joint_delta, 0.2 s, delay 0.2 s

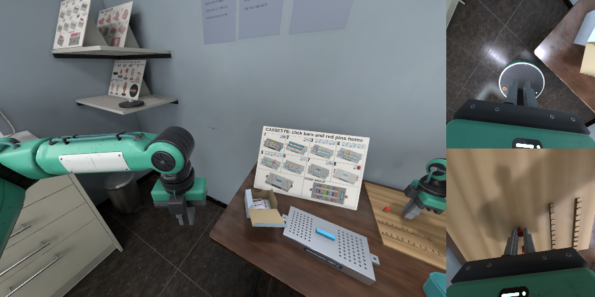R joints 113 87 -119 80 -88 84 -63, 478 -717 806, 1 0 -100, -83 56 -1, 12. L joints 100 32 -80 128 106 -96 -84, 388 79 951, 0 -1 -100, -3 -100 1, 13. Torso joints 485. Base. Camera 144 -6 1301, 86 -3 -50, -4 -100 0

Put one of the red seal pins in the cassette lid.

R529528545564477572541488
